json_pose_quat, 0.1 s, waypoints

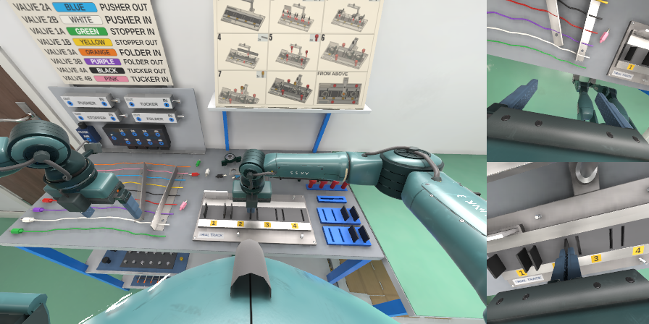R 413 -14 54, 0 0 -100, 0 -100 0, 3. L 314 326 187, 0 0 -100, 0 -100 0, 110. Base. Head 2 44. Camera 111 2 564, 72 2 -70, 3 -100 0
{"right": {"position": [0.413, -0.014, 0.054], "rotation": [0.002, 1.000, -0.001, -0.001], "gripper": 0.003}, "left": {"position": [0.314, 0.326, 0.187], "rotation": [0.001, 1.000, 0.000, -0.002], "gripper": 0.110}, "base": [0.000, 0.000, 0.000], "head": [0.030, 0.772]}

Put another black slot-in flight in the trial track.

{"right": {"position": [0.413, -0.014, 0.045], "rotation": [-0.002, 1.000, -0.003, 0.000], "gripper": 0.000}, "left": {"position": [0.314, 0.325, 0.188], "rotation": [0.000, 1.000, 0.000, 0.000]}}
